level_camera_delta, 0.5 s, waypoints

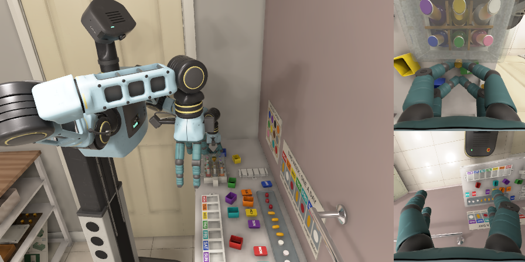R -29 375 545, 0 100 0, 15 0 99, 112, tips 19 -66 131, 19 66 131, -19 66 131, -19 -66 131. L 44 782 1217, 1 100 -1, -100 1 1, 7, tips 18 10 130, 19 -13 130, -19 -5 130, -19 4 130. Base. Camera 831, -2 46 89, 100 5 0

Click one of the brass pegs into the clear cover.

R501500500500500500500i500500500m500500500 L498511501501500501493t500481490i500531481m500528481r500472480 B500500500
